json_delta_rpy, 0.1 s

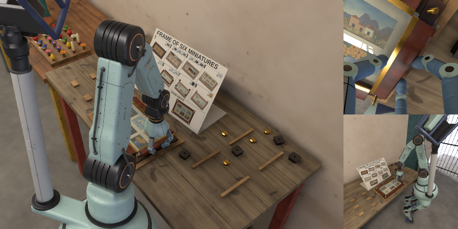R 259 -30 42, 1 1 -100, -55 -83 -2, 39, tips 0 -30 147, 22 14 147, -23 14 146. Base. Camera -587 -374 1075, 69 23 -69, 33 -94 1

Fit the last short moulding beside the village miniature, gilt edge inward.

{"arm": {"position": {"x": -0.1, "y": -0.1, "z": -0.9}, "grip": 0.17}}
